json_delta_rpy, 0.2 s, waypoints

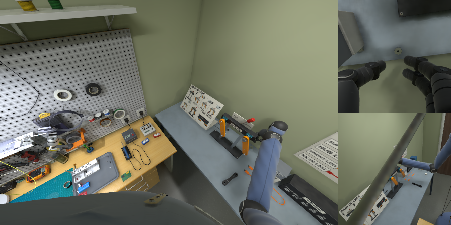R 784 -525 126, 14 -12 -98, 73 68 3, 35, tips 0 -30 177, 15 28 178, -15 28 178. Base. Camera 132 19 959, 65 22 -73, 32 -95 0

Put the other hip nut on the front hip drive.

{"arm": {"position": {"x": 14.4, "y": -0.8, "z": -16.2}, "rotation": {"roll": 2.6, "pitch": 3.9, "yaw": 6.6}, "thumb": {"thumb_x": 0.0, "thumb_y": -0.1, "thumb_z": 0.2}, "index": {"index_x": 0.0, "index_y": -0.1, "index_z": 0.1}, "middle": {"middle_x": 0.0, "middle_y": -0.3, "middle_z": -0.1}}, "base": {"forward": 0.0, "left": -0.1, "turn_left": 0.0}}
